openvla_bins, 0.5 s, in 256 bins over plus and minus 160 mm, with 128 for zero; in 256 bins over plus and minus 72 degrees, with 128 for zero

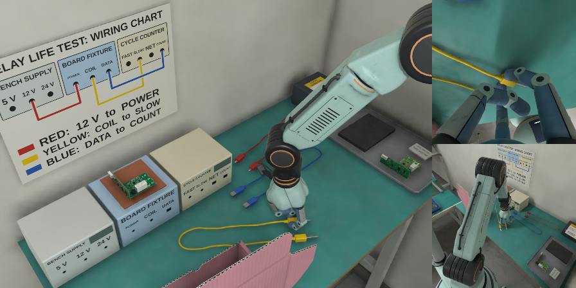R 180 185 1088, 16 72 68, 98 -19 -2, 20, tips 0 28 100, 11 3 143, -14 2 143. Base. Camera 1681, 0 -74 -67

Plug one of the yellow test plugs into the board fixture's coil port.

78 114 90 128 88 105 29 128 128 128 128 128 128 128 128 128 128 128 128
